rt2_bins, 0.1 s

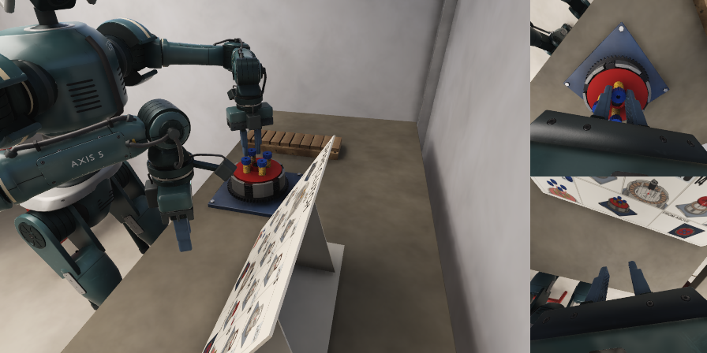R 448 -257 137, -1 0 -100, 49 -87 0, 35. L 443 123 116, 0 1 -100, 82 57 0, 23. Base. Camera 723 -650 531, -26 81 -52, 96 28 -3

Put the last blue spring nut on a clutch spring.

0 128 128 128 128 128 128 174 128 128 128 128 128 151 255 128 128 128
